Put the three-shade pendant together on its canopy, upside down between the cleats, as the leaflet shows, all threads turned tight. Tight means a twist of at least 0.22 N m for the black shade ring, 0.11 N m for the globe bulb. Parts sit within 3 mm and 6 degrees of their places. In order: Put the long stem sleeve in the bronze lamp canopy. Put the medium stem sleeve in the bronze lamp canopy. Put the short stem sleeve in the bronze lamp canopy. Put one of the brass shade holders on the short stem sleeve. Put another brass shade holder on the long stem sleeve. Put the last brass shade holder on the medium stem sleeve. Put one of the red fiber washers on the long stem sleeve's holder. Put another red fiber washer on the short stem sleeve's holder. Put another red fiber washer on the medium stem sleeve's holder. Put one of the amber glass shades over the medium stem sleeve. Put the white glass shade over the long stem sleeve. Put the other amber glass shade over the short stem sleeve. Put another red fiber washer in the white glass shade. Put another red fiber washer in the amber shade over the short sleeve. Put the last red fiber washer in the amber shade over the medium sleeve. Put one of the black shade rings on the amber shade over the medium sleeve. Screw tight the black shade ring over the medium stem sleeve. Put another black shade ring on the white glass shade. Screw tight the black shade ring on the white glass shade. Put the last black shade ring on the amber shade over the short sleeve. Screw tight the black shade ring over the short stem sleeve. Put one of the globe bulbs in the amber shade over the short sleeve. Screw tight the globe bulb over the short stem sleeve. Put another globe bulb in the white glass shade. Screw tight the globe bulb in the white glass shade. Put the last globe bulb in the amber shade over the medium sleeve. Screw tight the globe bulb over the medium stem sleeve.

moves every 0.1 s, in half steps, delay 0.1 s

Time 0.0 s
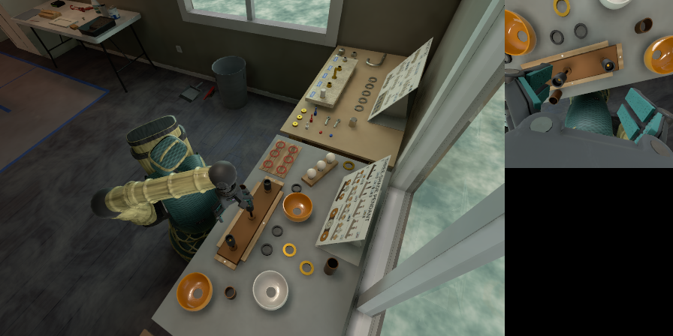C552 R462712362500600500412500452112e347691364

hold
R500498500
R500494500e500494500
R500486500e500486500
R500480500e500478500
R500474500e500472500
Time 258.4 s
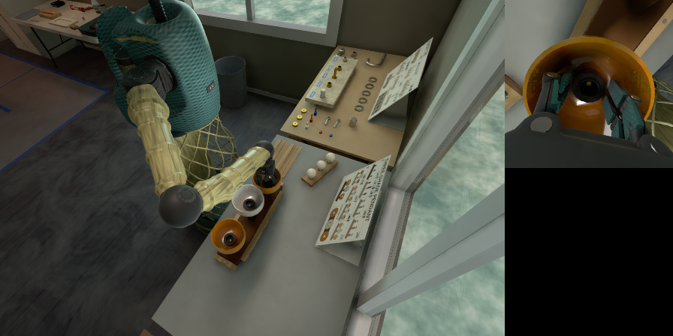C552 R492758424501600500403501525063e436646332

R500500500498400500500
R500500502498390500500e527460509
R502498502498390500500
R500498500498392502500e533458515
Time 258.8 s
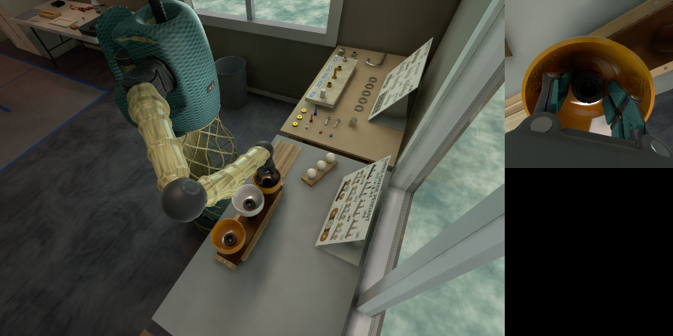C552 R492759424501600500408501461062e441639334

R500498500498392502500
R500500502498392502500e538450520
R500498502498390502500e538450522
R500498500498390502500
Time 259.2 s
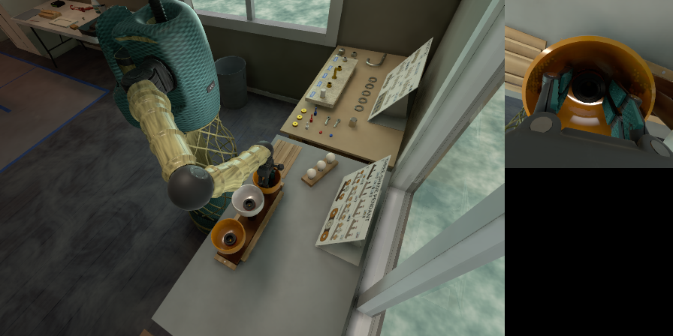C552 R492759424501600500464500407062e449629338

R500498500498390502500e539450528
R500500500498390502500
R500500502498390502500
R502498502498390500500e546442541
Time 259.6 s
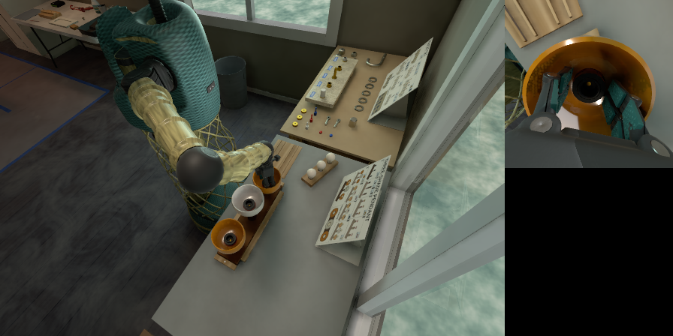C552 R492759424501600499544499410062e457619344

R500498502500390502500
R500500500498390502500e549444551
R500500500498390502500
R500498502498390502500
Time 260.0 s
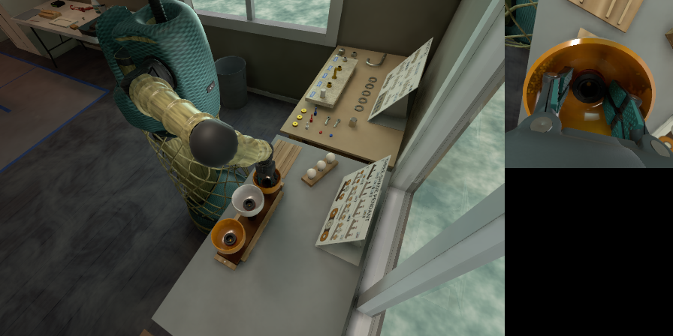C552 R492759424501600500596499471062e468606354

R502498502498390500500e557440578
R500498502498390500500
R498500500498392502500e559446596
R500498500498390502500
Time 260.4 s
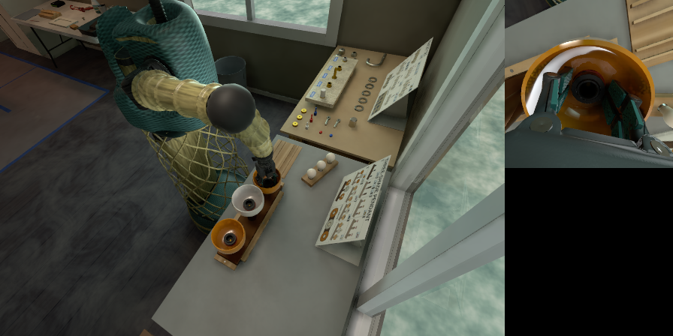C552 R492759424501600500586499550062e480594370

R500500502498402502500
R500498502498426502500
R500498500500454502500
R500500500500480500500
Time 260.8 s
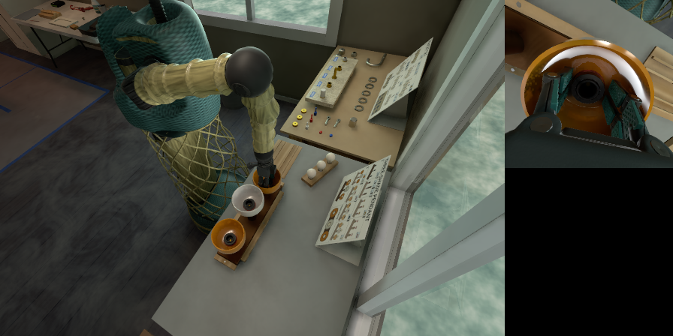C552 R492758424501600499533500595062e490585390

R498502500500496500483
hold
hold
hold
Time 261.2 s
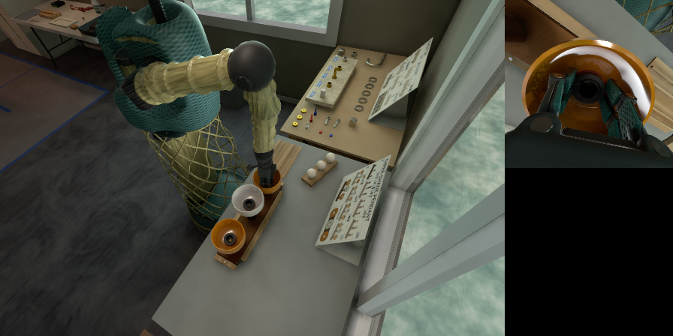C552 R492758424501600500524500597051e491584393

R502500502500526500500
R502500502500572500500
R502500502502604498490
R500498500502616498500
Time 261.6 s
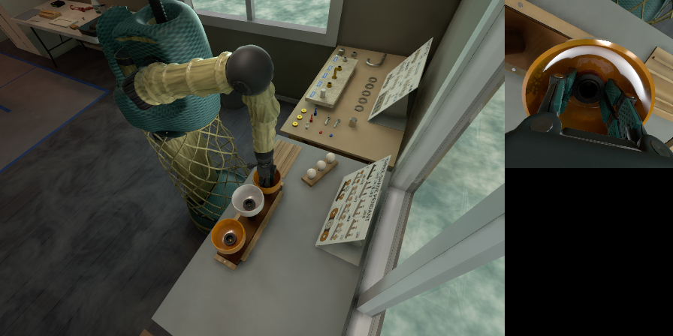C552 R492759424500600499546501589051e489586387

R500498500502616498500
R500498500504616496500
R500498500502616496500e428568400
R500498500502616496500
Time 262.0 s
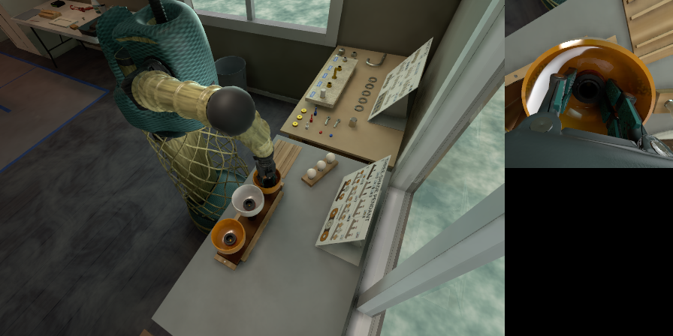C552 R492759424500600499597501524050e476598364

R500498500502616496500e435566425
R500498502502616496500
R500498502502616496500e441564444
R500498502502616496500
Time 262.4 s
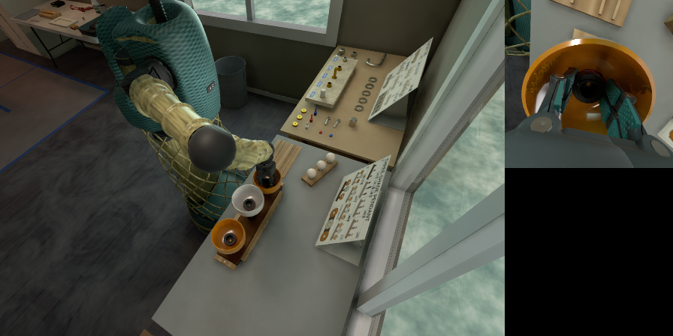C552 R492759424500600499581500442050e463612349

R498498500502614498500e450560461
R498500502502612498500
R500500502502610498500e455558469
R500500502502610498500
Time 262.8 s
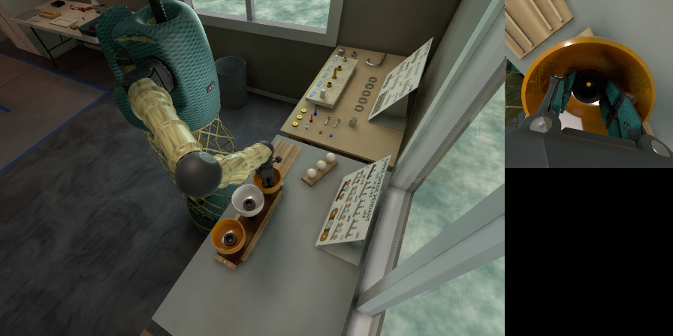C552 R492759424501600499510499400050e453624340

R500500502502608498500
R500500502504610498500e460550480
R500500502504610498500
R500498502504608496500e459550484
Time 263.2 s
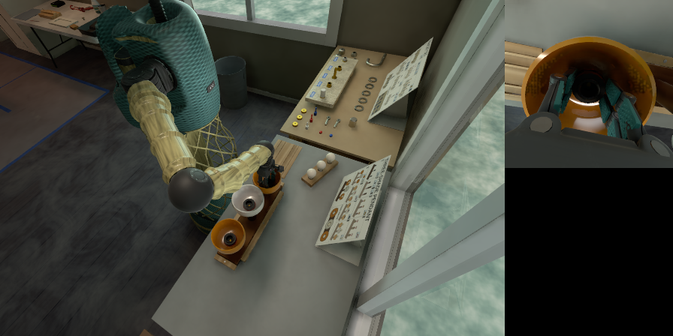C552 R492759424500600498434499425050e446635336

R500500502502610496500
R500500502502610496500e459546484
R500500502503604494500
R500500502503564494500
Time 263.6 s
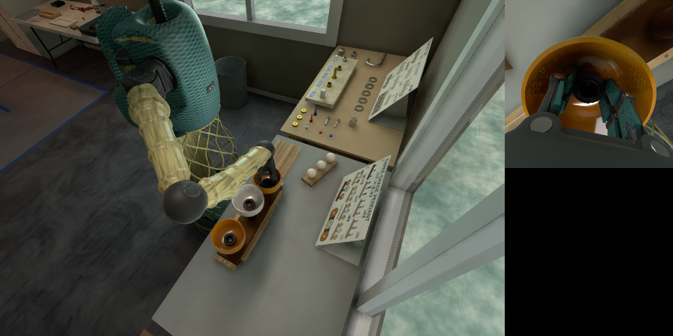C552 R492759424499600499400499496050e439644333

R500498502500522496500
hold
hold
R500498502500500498512
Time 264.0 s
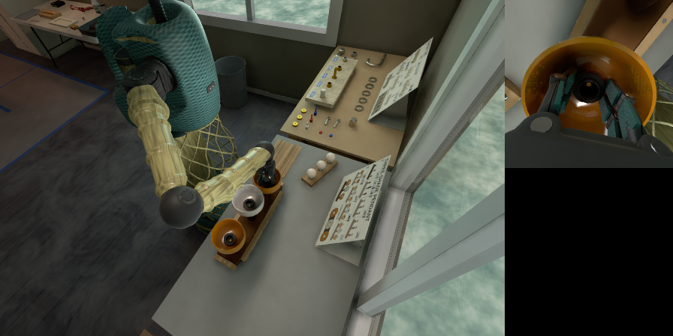C552 R492759424500600500403500525050e436647333

hold
hold
hold
R500500500500492498500
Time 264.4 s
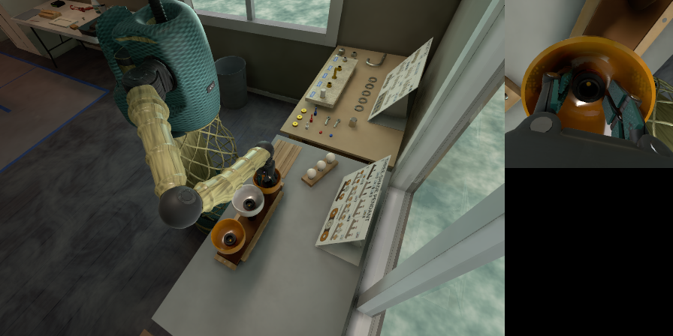C552 R492759424500600500403500526062e436647332

R500500500500454500500e506488501
R500500502498414500500
R500500502498396500500e527462509
R502498500498392500500
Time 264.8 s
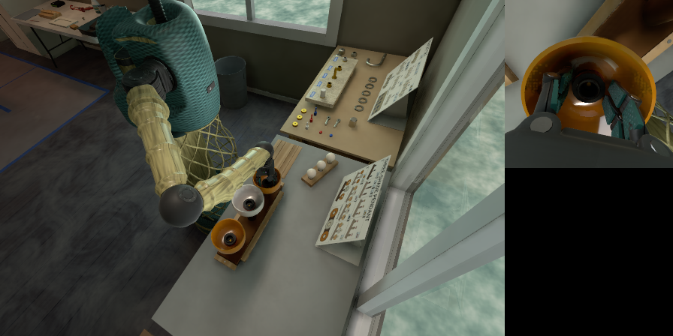C552 R492759424501600500400501493062e438644333

R500500500498392502500e531456511
R500500500498392502500
R500498502498392500500e533456515
R502498502498390500500
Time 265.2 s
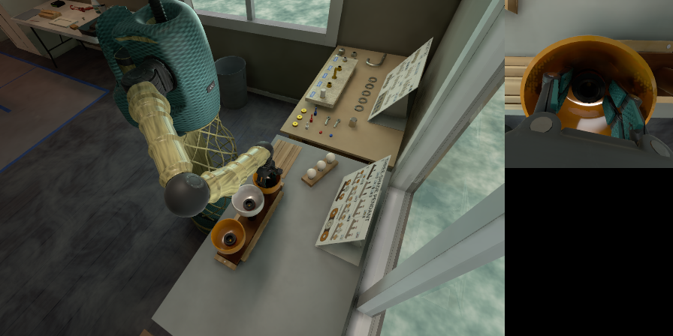C552 R492759424501600500436501423062e445635335

R500498500498388502500e538448522
R500498500498386502500
R500500502498386502500e541448528
R500500500498386500500
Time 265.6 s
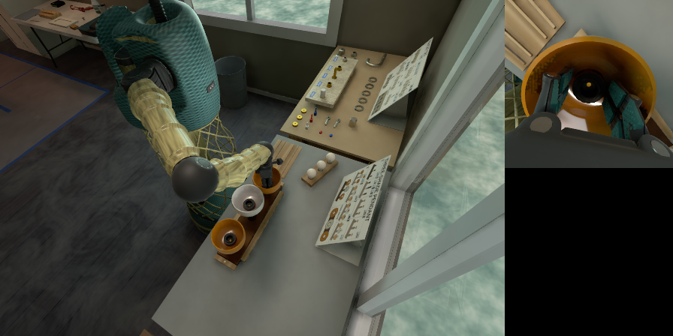C552 R492759424501600500514500401062e453624340

R500498500498386500500
R500498502498384500500e552440547
R500498502496382502500
R500500500496382502500e560436564
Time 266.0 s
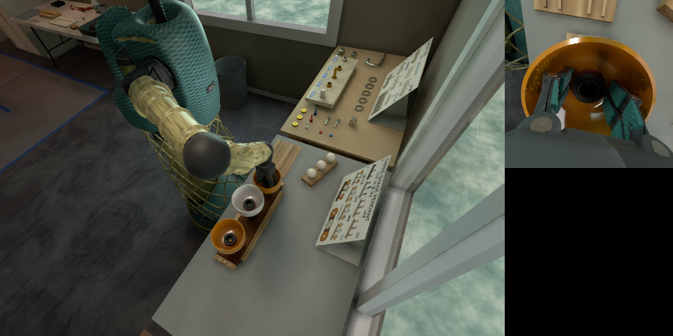C552 R492759424502600500584499446062e463612349

R500498500498380502500
R500500502498382502500
R502498502498382500500
R500500502498380500500
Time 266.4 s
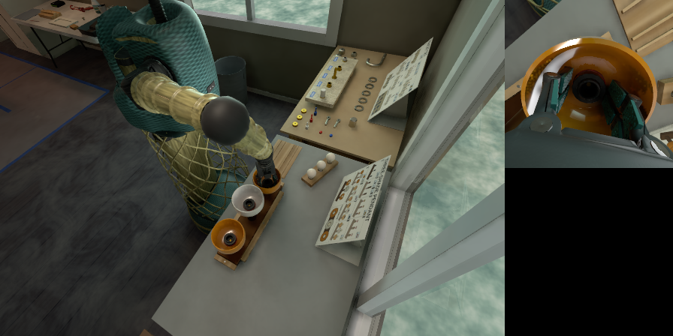C552 R492759424501600500595499531062e476598364

R500498500498382500500
R500498502498382502500
R500498502496388502500
R500500502496408500500
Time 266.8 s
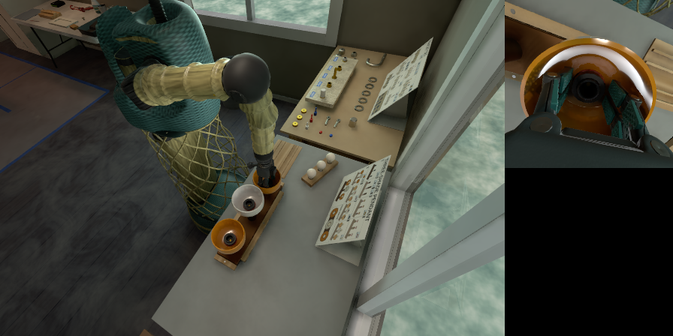C552 R492759424501600501536499593062e489586388

R498500500498436500500
R498500498500468502500
R500500498500490502483
R502500502500500500500
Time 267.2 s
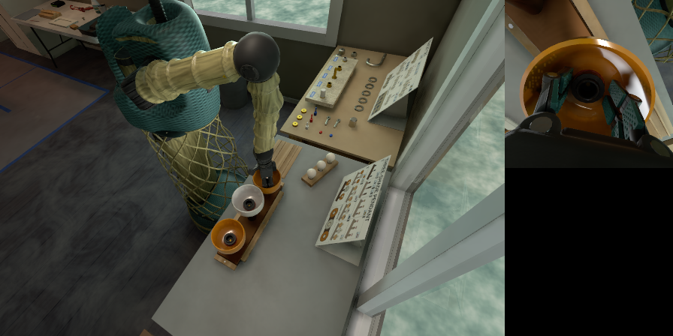C552 R492759424501600500486500599062e495583401

hold
hold
R500500502500512500500
R500500502502552500500
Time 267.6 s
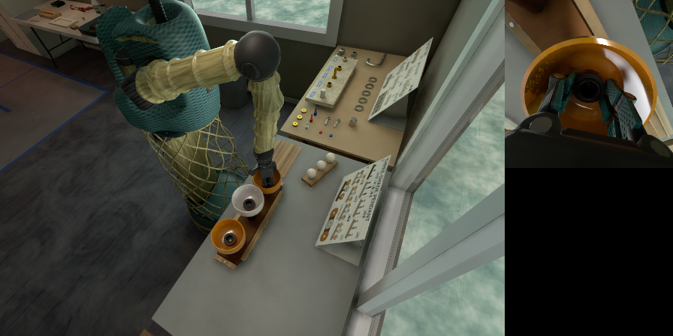C552 R492759424501600500486500599051e495583401

R500500502502592498490
R500500502502612498500
R500500502504616498500
R500500502504616498500
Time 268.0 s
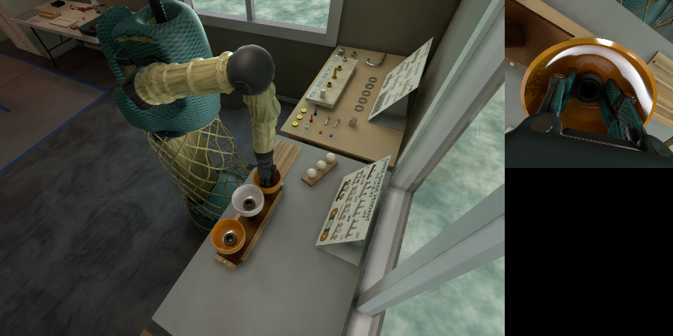C552 R492759424501600499541501591051e489587387

R500500502504614498500
R500500502504616496500
R500500502504616496500
R500500502504616496500e427572408
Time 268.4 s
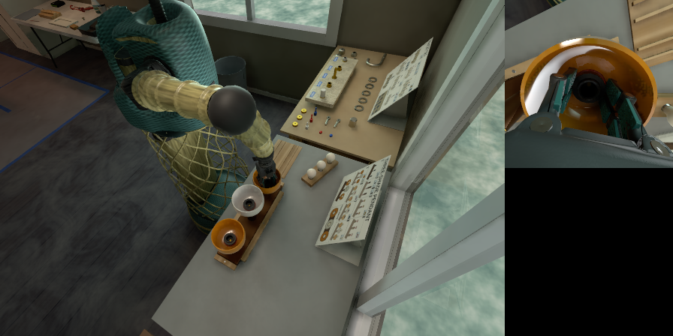C552 R492759424500600498595501530051e477598365

R500500502505614494500
R500500502505614494500
R500500502502614496500e438568440
R500500502502614496500
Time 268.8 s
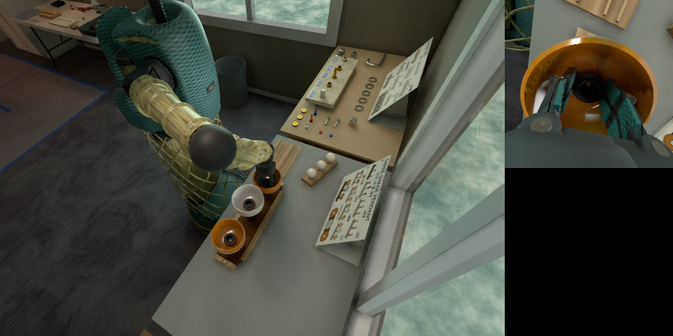C552 R492759424500600500585500448051e464611349

R500500502502616496500
R500500502502616498500e451558463
R500500500502614498500
R500500500502614498500e455558471
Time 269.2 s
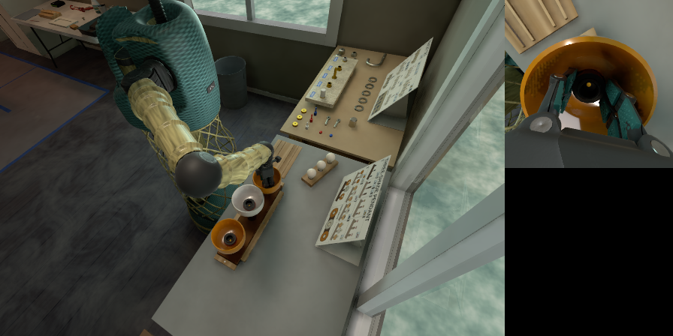C552 R492759424501600500517499401051e453624340

R500500500502610498500
R500500500504598498500e464544482
R500500500504582498500
R500498500504558498500e471528487
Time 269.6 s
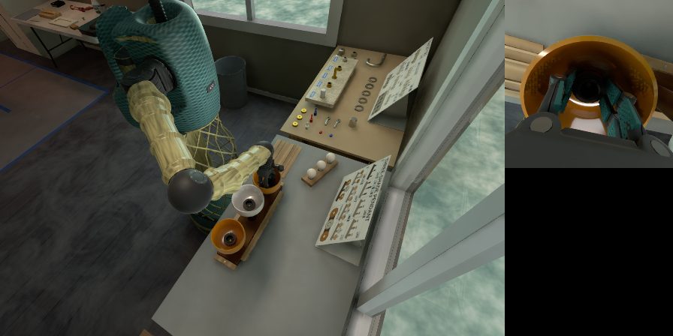C552 R492759424501600499441499419051e446635336

R500498500504540498500
R500498500502524498500
hold
hold
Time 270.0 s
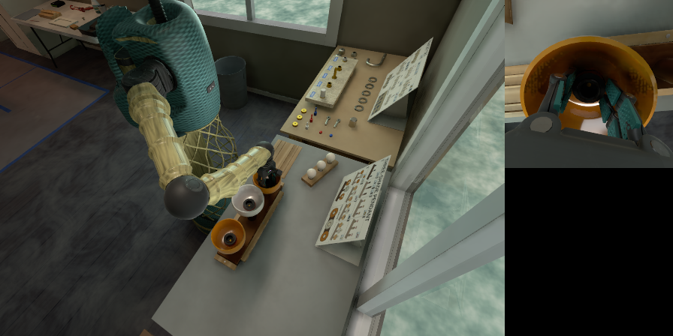C552 R492759424500600499421500439051e443639335

R500500500500506498511
hold
hold
R500498502
